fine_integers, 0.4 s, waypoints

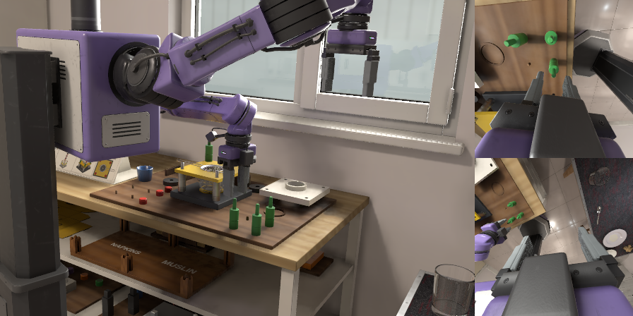R 450 -400 419, 0 0 -100, 0 -100 0, 94. L 403 -116 122, -1 0 -100, -100 0 1, 40. Base. Camera -449 -992 515, 68 69 -24, 72 -69 4
45026,-39973,41931,31394,-14,30,9400,40319,-11633,12154,22154,-22208,-85,4045,0,0,0

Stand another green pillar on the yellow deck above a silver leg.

45021,-39990,41922,31395,-15,30,9400,40346,-11729,5837,22250,-22253,-36,4045,0,0,0
